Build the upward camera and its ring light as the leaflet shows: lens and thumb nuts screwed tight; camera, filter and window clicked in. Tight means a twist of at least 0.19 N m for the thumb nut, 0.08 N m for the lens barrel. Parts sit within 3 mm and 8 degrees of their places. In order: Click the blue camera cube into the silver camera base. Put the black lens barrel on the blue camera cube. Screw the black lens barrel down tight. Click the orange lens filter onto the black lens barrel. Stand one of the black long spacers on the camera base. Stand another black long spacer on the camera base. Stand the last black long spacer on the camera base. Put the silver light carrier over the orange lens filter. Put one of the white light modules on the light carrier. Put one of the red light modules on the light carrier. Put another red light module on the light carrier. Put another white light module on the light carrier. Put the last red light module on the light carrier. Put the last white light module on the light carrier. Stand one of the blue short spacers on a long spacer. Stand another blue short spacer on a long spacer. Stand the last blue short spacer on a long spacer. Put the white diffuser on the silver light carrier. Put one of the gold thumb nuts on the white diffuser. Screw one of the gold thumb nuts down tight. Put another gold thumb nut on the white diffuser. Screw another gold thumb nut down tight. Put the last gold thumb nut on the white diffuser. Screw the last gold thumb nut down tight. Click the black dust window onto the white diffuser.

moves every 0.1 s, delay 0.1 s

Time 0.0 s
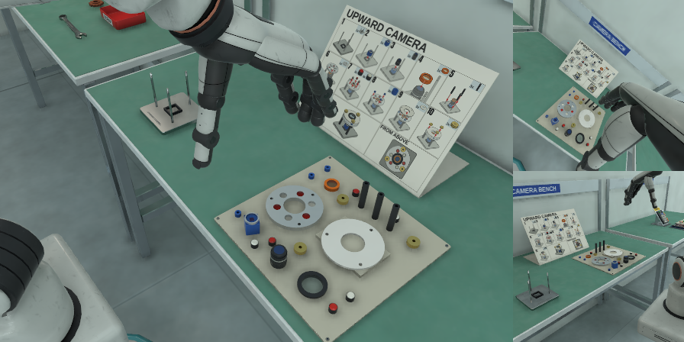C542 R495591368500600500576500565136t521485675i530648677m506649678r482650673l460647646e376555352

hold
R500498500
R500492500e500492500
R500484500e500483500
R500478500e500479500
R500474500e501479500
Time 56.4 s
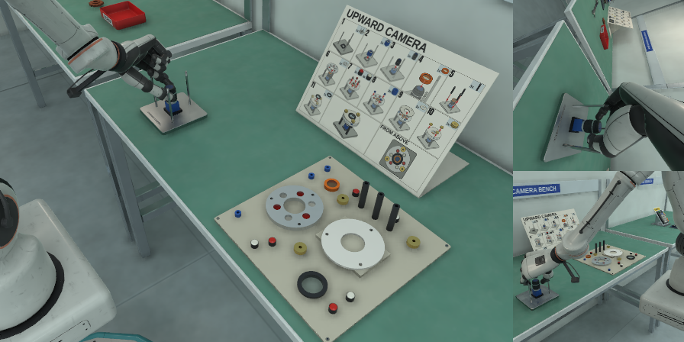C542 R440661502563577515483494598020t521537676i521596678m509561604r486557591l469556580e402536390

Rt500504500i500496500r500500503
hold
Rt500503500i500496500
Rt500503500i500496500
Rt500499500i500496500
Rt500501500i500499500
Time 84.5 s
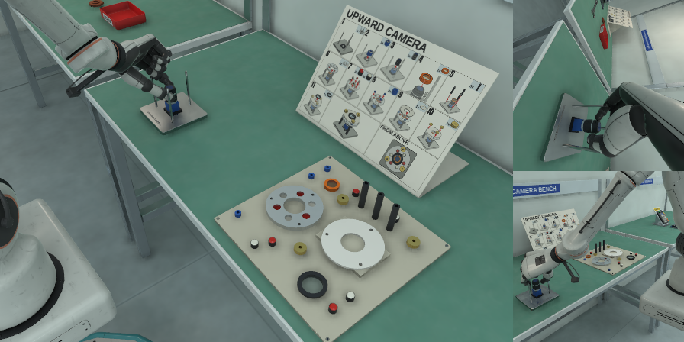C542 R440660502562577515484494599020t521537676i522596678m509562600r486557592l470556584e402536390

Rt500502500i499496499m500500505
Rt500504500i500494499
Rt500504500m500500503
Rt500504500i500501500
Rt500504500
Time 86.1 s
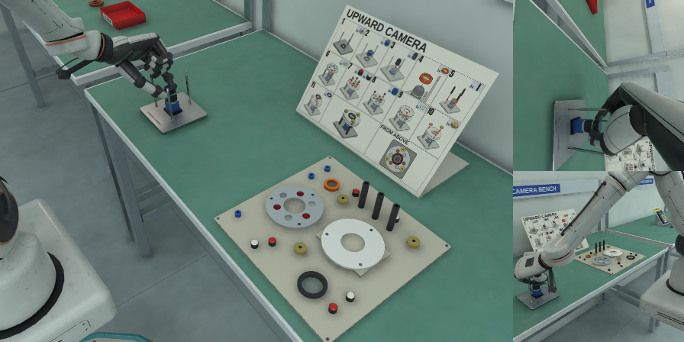C542 R440661503561577482534494594012t520544676i521591677m510562593r486558582l469558575e395545405

R502501505499535499500i502488497m500501497r500502498l500501498
R504500504499534499500
R505500504499530500500
R503500502499519500500t503510498m500501500r500502499
R501500500499507499500
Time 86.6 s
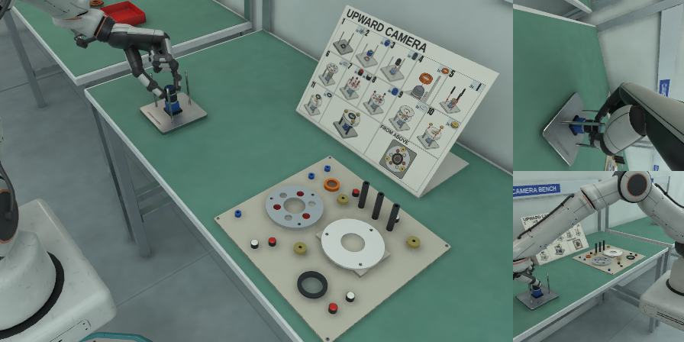C542 R441660504539577450582495557013t520543676i522590677m510563589r486560580l469560572e394564422

hold
hold
Rt503509498i501492498
R499500498501498500500t501503499i500497499
R497499497501487500500t500499500i500501500
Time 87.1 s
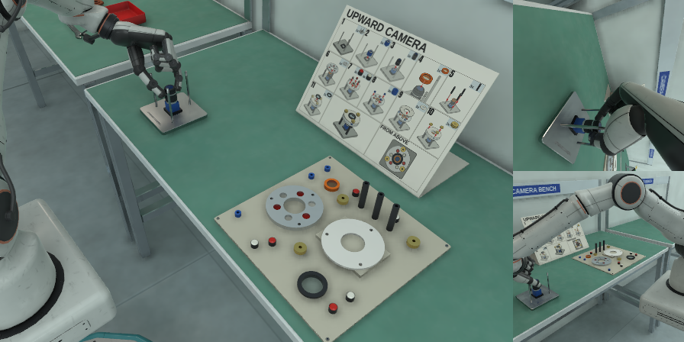C542 R441660504539577449583495555013t520543676i522591677m510564589r486561579l469560572e394564423

R495498495500474500500
R494498492500468500500t500498500i500501500
R496499491501466500500t500498500i500501500
R497500491501465501500
R498500491501465501500
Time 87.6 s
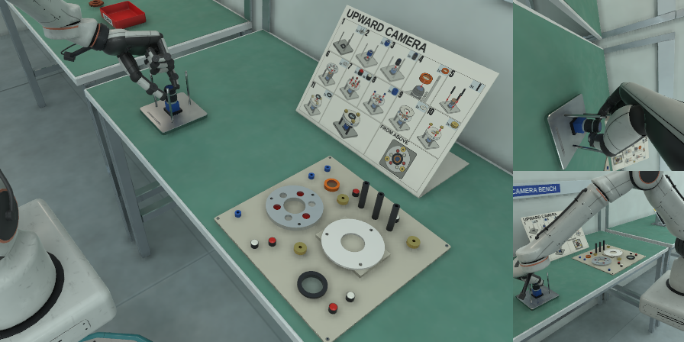C542 R440661503560576474545495589018t520540676i521594678m510564589r486561579l469560572e394545405

R500499491501467501500
R501499492501470502500
R502498495501475502500
R502498497500480501500
R502498498500488501500
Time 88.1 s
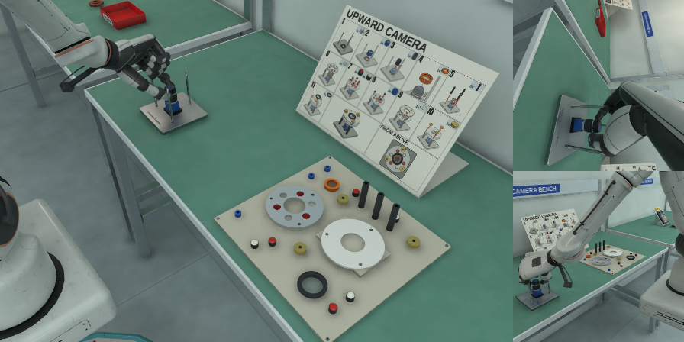C542 R440660502564576510491494599018t520540676i521594678m510564589r486561579l469560572e401536391

R501499498t501498500m500498506r500499502l500499502
R501499499500499501500i500501500m499497510r500497509l501497507
Rm499500507r500498506l501498505
Rm500500504r500496506l501498507
Rt501501500m500500508r500498508l501499507
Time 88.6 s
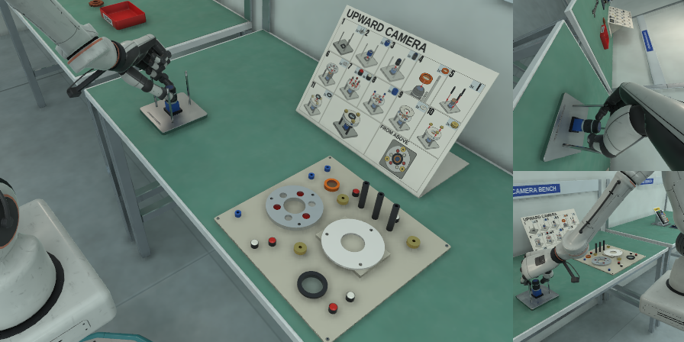C542 R440660502563577515483495598019t521538676i522595678m509562598r486559586l469557578e402536390

Rt501504500i500497500
hold
Ri500497500
Rt500503500i500497500
Ri500497500
Rt500498500i500501500
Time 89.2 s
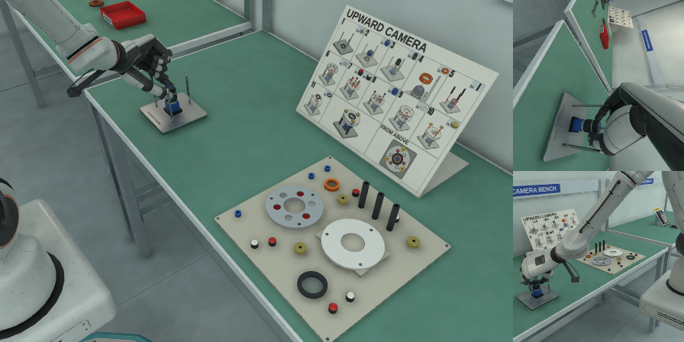C542 R440660502563577515484495598014t522541676i522592678m509562605r486557594l470556585e402536390

Rt500503499i500497499m500501499r500501499l500500499
Rt501508498i501492498m500500496r500500496l500500496
Rt501512497i501488497m500499495r500500496l501500496
R499499498500501500500m500500495r500500496l501501496
R498500499500507500500m500500495r500500496l501501496
R498502499501515500500m500500496r500500496
R497502500500523500500t501510498m500500496r500501496l500501497
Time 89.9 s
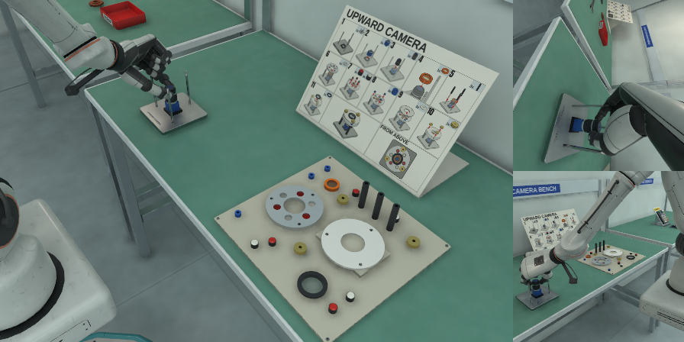C542 R440661502564577508495494600011t521543676i522591678m509562597r486557587l470557578e400537392

R497502502499528500500m500500496r499501496l500501497
R498501504499533500500t502509498m500500496r499501496l500501497
R499501505499535500500m500500496r499501497l500501497
R500501505499535500500
R501501505499535499500m500502498r500502498l500501498
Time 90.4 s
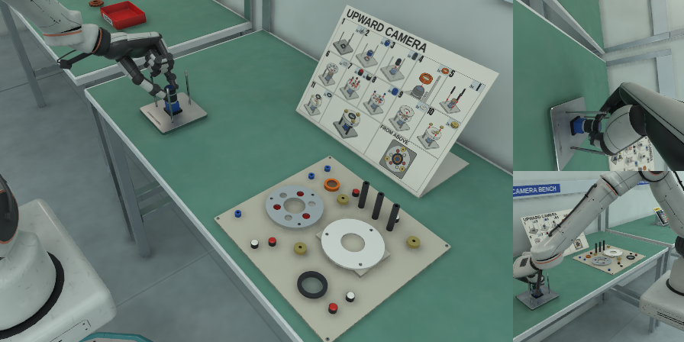C542 R440661503556577470553494585011t520544676i521591678m510562591r486558581l469559573e394549409

R503500504499533499500
R504499504499531500500
R503500502499520500500m500501499r499502499
R500500500500507499500
R499499499500501499500
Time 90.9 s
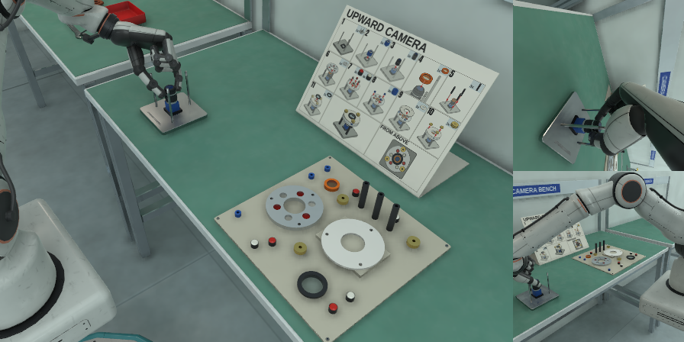C542 R440660504538577449583495555013t520543676i521591677m510564589r485561579l469560572e394564423

hold
hold
Rt502508498i501492498
R499499499500498500500t501503499i501497499
R496499497500487500500t500499500i500501500
R494499494501474500500t500499500i500501500
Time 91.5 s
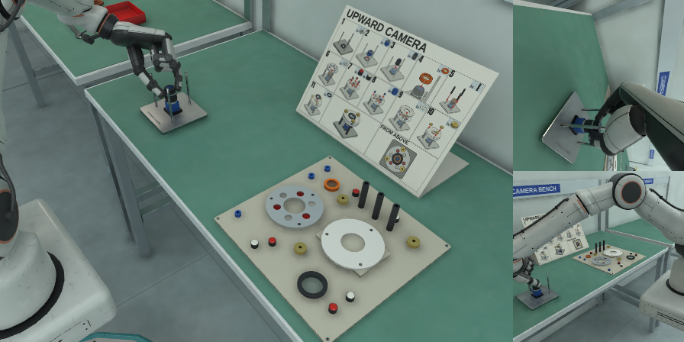C542 R440661504541576450581495558014t520542676i522591677m510564589r485561579l469560572e393561421

R494498492501468500500t500498500i500501500
R496499491501467500500i500501500
R498500491501466501500t500498500
R499500490501465501500
R500499491501466501500
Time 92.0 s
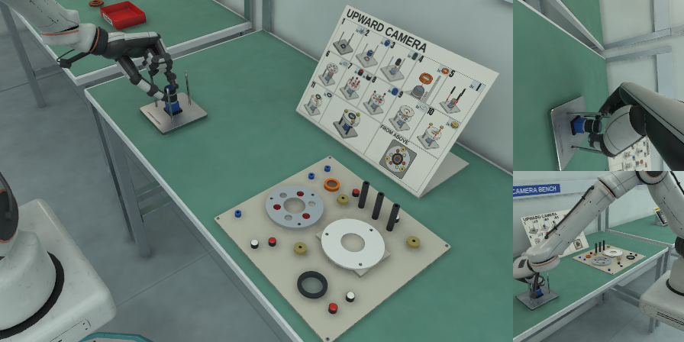C542 R439661503563576483532494594018t520540676i521595678m510564589r485561579l469560572e396542401

R501499492500470502500r501500500l499500500
R502498495500475502500
R503498497500480501500
R502499497500489501500t500499500m500499503r500499502l501500502
Rt501498501m500498509r499499505l502496504
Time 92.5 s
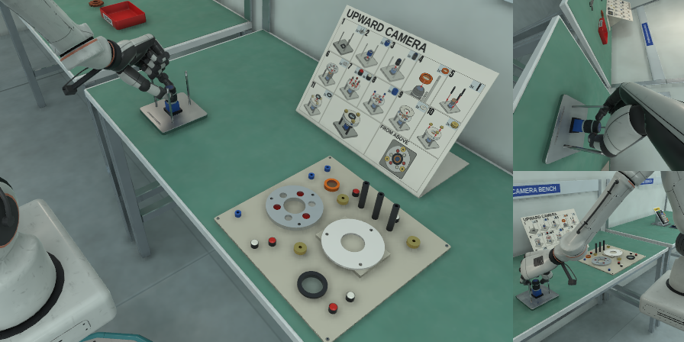C542 R440660502564576514485495599018t520540676i521595678m510564589r486561579l467560572e401536390

R501499499i500501500m500496507r499498505l503495506
Rm499499508r500498509l501499505
Rm499500507l501500504
Rm499501506r500501505
Rt501506500i500496500m500501505r500499504l501499505
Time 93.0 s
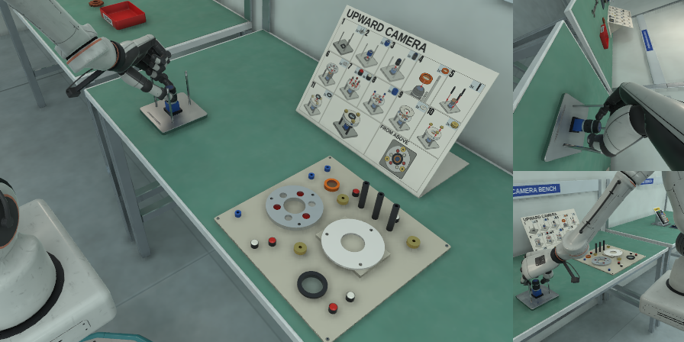C542 R440660502563577514484495599019t521538677i522596678m509561602r486558590l470556580e401536390

Rr500499503
Rt501505500i500495500l500500503
Rt500499500i500495500
Rt500503499i500498499
R500499499t501508498i501494498m500500497r500500497l500501498
Rt501513497i501490497m500499495r500500496l501501496
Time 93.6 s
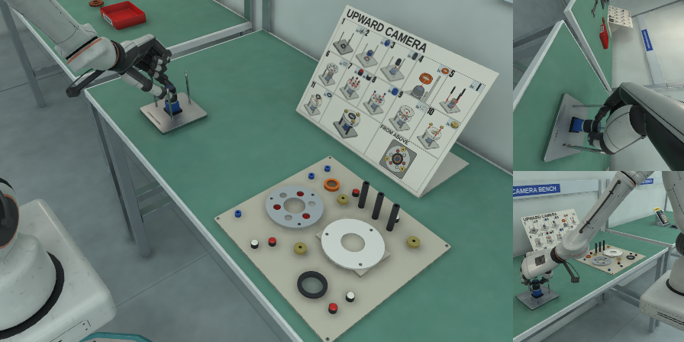C542 R440660502563577514484495599013t521542677i522592678m509562605r486557594l470555584e401536390

Rt501513497i501489497m500500495r500500496
R499499499500504500500m500500495r500500496l501501496
R499501500500512500500m500500496r500500496l501501497
R498502501500520500500m500500496r500501496l501501497
R498501502500526500500i502489497m500500496r500501496l500501497
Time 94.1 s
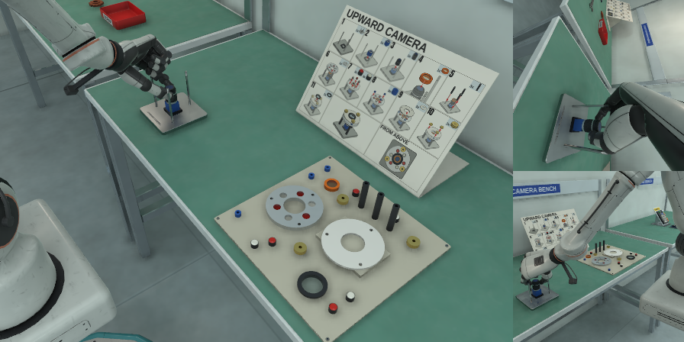C542 R440661502564577507496494600011t521544676i521592678m509562597r486557587l470557578e399537394

R498501504500531499500m500500496r500501496l500501497
R499501505499534499500i502488497m500500496r499501496l500501497
R500501505499534500500m500501496r499501497l500501497
R501501505499534500500
R503500505499534499500t503511497m500502498r500502498
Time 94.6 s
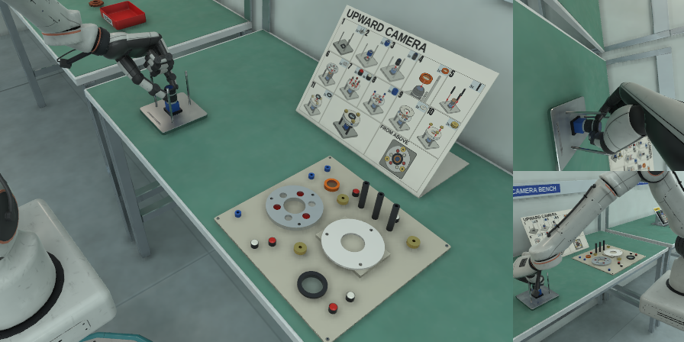C542 R440661503556577470554494584011t520544676i522592678m510563590r486559581l469559573e394551412

R505499505499533499500
R504499503499525499500
R502500501500511499500
hold
R500499499500500500500
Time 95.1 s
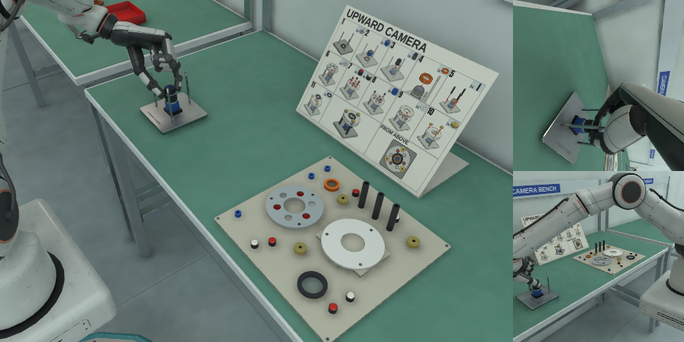C542 R440660504538577449584495555013t520544676i522591677m510564589r486560580l469559573e394564423

hold
hold
Rt501506499i500495499
R499499499500498499500t499500500i500501500
R497499497500487499500t500499500
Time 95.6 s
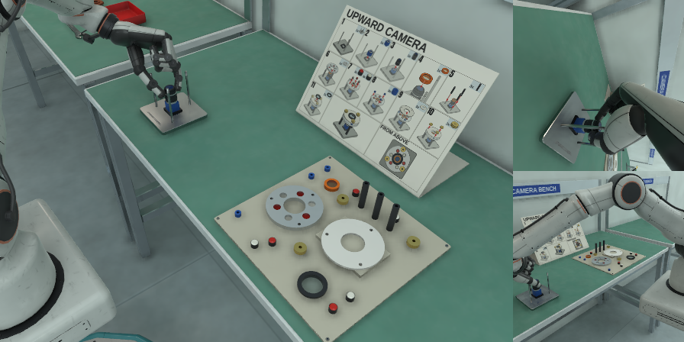C542 R440660504539577449583495556014t520543677i521592678m510564589r486560580l469559573e394564423

R495498494500474500500t500499500i500501500
R495498492501467500500t501498500i500502500
R496499491501466501500t500498500i500502500
R497500491501465501500t500498500
R499499491501465501500
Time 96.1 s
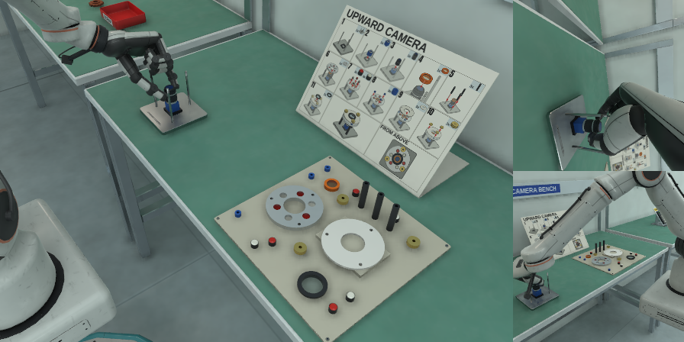C542 R439661503562576479539494592018t520540677i522595678m510564589r486560580l469559573e394545405

R500499491500467501500t500497500m500499505r500498503l501498503
R501499492500469501500t501498500i500499500m500499508r500498509l500498505
R502499494501474502500i500499500m499499508r500498508l501496506
R503498496500480502500i499500500m499500503r500499504l501498507
R502498498500488501500m500500503r500500503
